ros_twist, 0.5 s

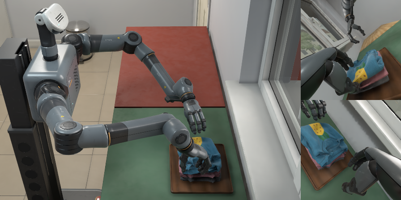R 623 -371 156, -14 -5 -99, 91 38 -15, 45, tips 17 16 123, 26 78 124, 6 77 125, -15 78 121. L 656 -89 107, 22 -53 -82, -18 81 -57, 45, tips 17 -16 123, 26 -78 125, 6 -78 125, -15 -78 121. Base. Camera 507 -1435 1224, -3 81 -58, 100 2 -1

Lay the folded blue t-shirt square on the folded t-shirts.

right_twist: {linear: {x: 0.000, y: 0.000, z: 0.000}, angular: {x: 0.00, y: 0.00, z: 0.00}}
right_gripper: {position: 0.046}
right_thumb: {thumb_x: 0.000, thumb_y: 0.000, thumb_z: 0.000}
right_index: {index_x: 0.000, index_y: 0.000, index_z: 0.000}
right_middle: {middle_x: 0.000, middle_y: 0.000, middle_z: 0.000}
right_ring: {ring_x: 0.000, ring_y: 0.000, ring_z: 0.000}
left_twist: {linear: {x: -0.024, y: 0.016, z: 0.061}, angular: {x: 0.29, y: 0.09, z: 0.16}}
left_gripper: {position: 0.045}
left_thumb: {thumb_x: 0.000, thumb_y: 0.000, thumb_z: 0.000}
left_index: {index_x: 0.000, index_y: 0.000, index_z: 0.000}
left_middle: {middle_x: 0.000, middle_y: 0.000, middle_z: 0.000}
left_ring: {ring_x: 0.000, ring_y: 0.000, ring_z: 0.000}
cmd_vel: {linear: {x: 0.000, y: 0.000}, angular: {z: 0.000}}
